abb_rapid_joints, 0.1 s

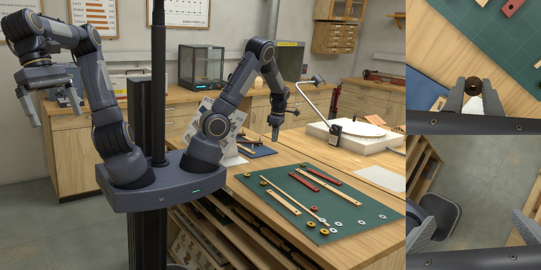R joints 25 -25 -7 95 2 89 -66, 254 -389 441, 35 20 -91, 50 -86 0, 110. L joints 67 12 -37 102 15 49 -80, 6 598 152, 0 0 -100, 51 -86 0, 23. Torso joints 589. Base. Camera 1085 -486 675, -80 50 -33, 51 86 4
T_ROB_R: MoveAbsJ [25.3,-25.4,-7.4,94.9,1.8,89.0,-66.2], vmax, fine, tool0;
T_ROB_R: g_MoveTo 110.0;
T_ROB_L: MoveAbsJ [66.9,11.9,-37.3,102.1,15.0,49.5,-79.6], vmax, fine, tool0;
T_ROB_L: g_MoveTo 23.3;
Set_torso [588.8];
Set_base [0.0,0.0,0.0];

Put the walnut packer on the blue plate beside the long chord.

T_ROB_R: MoveAbsJ [25.3,-25.2,-7.3,94.8,1.9,88.9,-66.1], vmax, fine, tool0;
T_ROB_L: MoveAbsJ [66.7,11.9,-37.2,102.2,14.8,49.5,-79.3], vmax, fine, tool0;
T_ROB_L: g_MoveTo 12.8;
Set_base [-51.8,0.0,0.0];
